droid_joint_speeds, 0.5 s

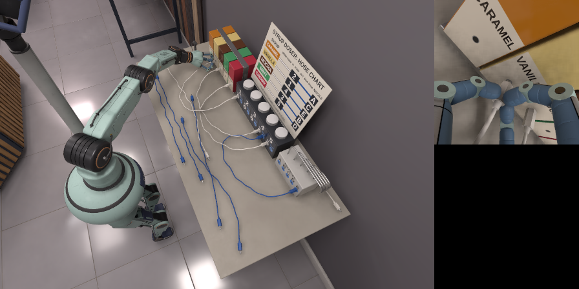R joints -47 81 35 98 -44 -14, 686 503 55, 88 -4 -47, 18 -90 40, 8, tips 0 -16 132, 4 2 126, -13 8 132. Torso joints 316. Base. Camera 246 -564 1086, 20 45 -87, 91 -40 -1

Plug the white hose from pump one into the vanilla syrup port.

[-0.01, -0.03, 0.06, -0.03, 0.00, 0.05, 0.90, 0.000, -0.024, 0.010, 0.007, 0.005, 0.003, -0.027, 0.020, 0.016, 0.000, 0.001, 0.000, -0.001]
